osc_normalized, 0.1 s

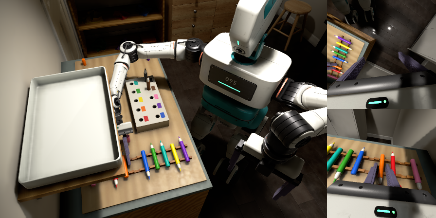R 611 -199 31, 47 63 -62, 80 -60 0, 31. L 492 245 281, 0 0 -100, 0 100 0, 128. Base. Camera 865 202 929, -51 -39 -77, -61 79 0

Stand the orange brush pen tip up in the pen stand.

[0.000, 0.000, 0.000, 0.000, 0.000, 0.000, 1.00, 0.000, 0.000, 0.000, 0.000, 0.000, 0.000, -1.00, 0.000, 0.000, 0.000]
